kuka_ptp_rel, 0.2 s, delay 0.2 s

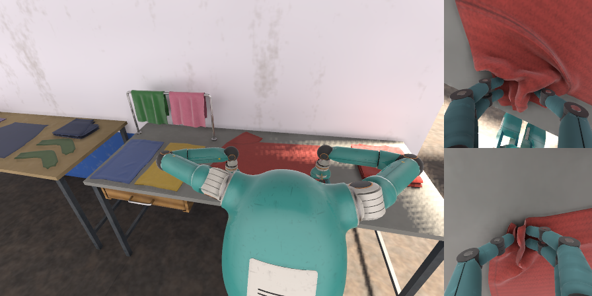R joints 89 66 -71 121 82 -83 -14, 421 -171 815, 1 0 -100, 0 100 0, 17, tips 0 -15 140, 12 20 143, -12 19 143. L joints 60 80 -44 139 -98 89 10, 326 252 818, -5 0 -100, 47 -88 -2, 49, tips 0 34 145, 12 -32 146, -12 -32 146. Torso joints 413. Base. Camera -534 40 1683, 80 23 -55, 24 -97 -6

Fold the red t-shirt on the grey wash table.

R: PTP_REL {A1 -0.06, A2 0.03, A3 -0.02, A4 -0.07, A5 -0.03, A6 0.06, A7 -0.10}
R: GRIP(16.3)
R: SET_thumb({thumb_x 0.0, thumb_y -1.7, thumb_z 1.6})
R: SET_index({index_x 0.0, index_y 1.6, index_z 0.7})
R: SET_middle({middle_x 0.0, middle_y 1.1, middle_z 0.6})
L: PTP_REL {A1 -0.12, A2 -0.05, A3 -0.07, A4 0.08, A5 -0.17, A6 -0.04, A7 0.08}
L: GRIP(32.4)
L: SET_thumb({thumb_x 0.0, thumb_y -4.5, thumb_z -0.9})
L: SET_index({index_x 0.0, index_y 3.0, index_z -1.0})
L: SET_middle({middle_x 0.0, middle_y 2.4, middle_z -1.0})
